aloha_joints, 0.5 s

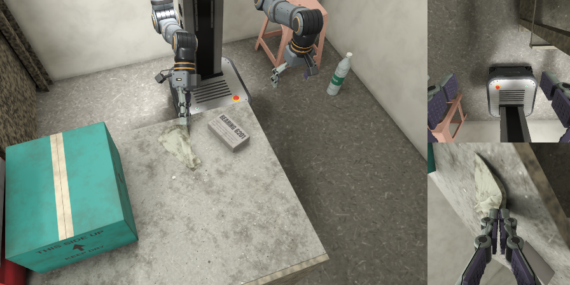R joints 12 1 105 -14 -70 -50, 629 -280 818, 72 -25 -64, -44 55 -71, 1. L joints 45 -16 70 -13 -115 6, 596 96 828, 0 0 -100, 0 -100 0, 106. Torso joints 606. Camera 1212 -388 1590, -52 18 -84, 32 95 1
[0.780, -0.280, 1.224, -0.220, -2.014, 0.104, 1.00, 0.211, 0.023, 1.838, -0.251, -1.215, -0.870, 0.01, 0.606]

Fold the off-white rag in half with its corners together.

[0.780, -0.280, 1.224, -0.221, -2.013, 0.104, 1.00, 0.179, 0.166, 1.899, -0.028, -1.224, -0.518, 0.00, 0.607]
